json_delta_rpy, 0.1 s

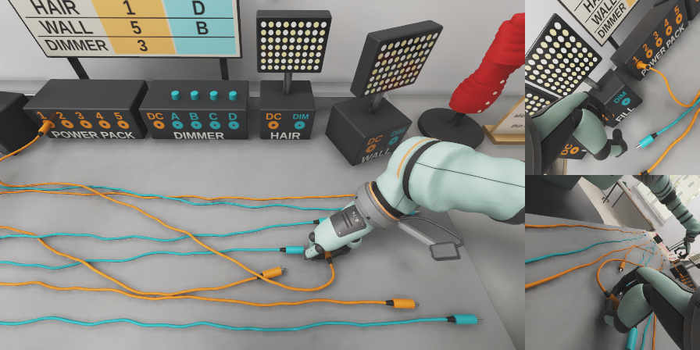R 392 -102 800, 0 0 -100, -20 98 0, 0, tips 16 30 89, 16 47 91, 5 38 53. L 555 595 885, 0 0 -100, -100 9 0, 11, tips 14 -23 90, 14 -56 91, 6 -37 62. Base. Head 0 34. Camera 242 1 1205, 61 0 -79, 0 -100 0

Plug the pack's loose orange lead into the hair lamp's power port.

{"right": {"position": {"x": 0.0, "y": 0.0, "z": -0.5}, "thumb": {"thumb_x": -1.3, "thumb_y": -7.0, "thumb_z": 4.6}, "index": {"index_x": -1.4, "index_y": 6.0, "index_z": 5.3}}}
